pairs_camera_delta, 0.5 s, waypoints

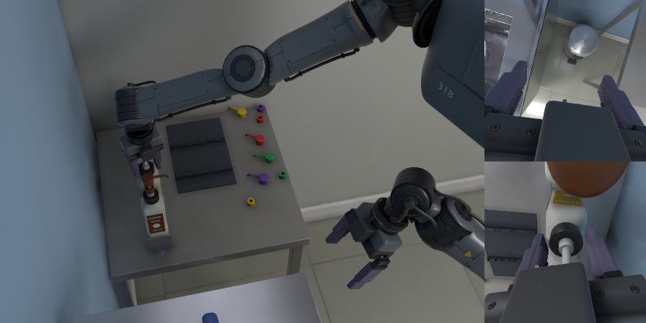R -249 15 1616, 0 62 78, -88 36 -29, 50. L 199 191 1204, -47 66 58, -31 -74 59, 94. Base. Camera 2243, 0 -62 -78

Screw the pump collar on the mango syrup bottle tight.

R: position x=-1 y=+1 z=-1 rotation rx=+0.3 ry=-40.5 rz=-50.6 | L: position x=+0 y=+0 z=+0 | base forward=+0 left=+0 turn_left=+0.0
